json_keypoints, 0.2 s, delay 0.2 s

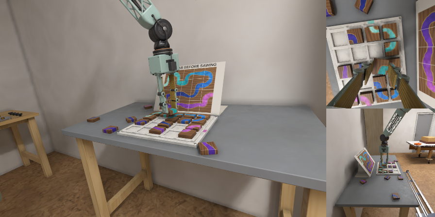R 699 -521 906, 1 -2 -100, 96 -27 1, 51. Base. Camera 20 -909 1102, 82 51 -25, 50 -86 -11
{"arm": {"points": [697.6, -518.3, 1026.0, 664.9, -511.1, 905.5, 732.8, -530.3, 906.6]}, "base": [0.0, 0.0, 0.000]}

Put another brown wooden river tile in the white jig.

{"arm": {"points": [685.9, -472.7, 1012.7, 655.2, -472.6, 892.8, 716.3, -473.6, 892.7]}}
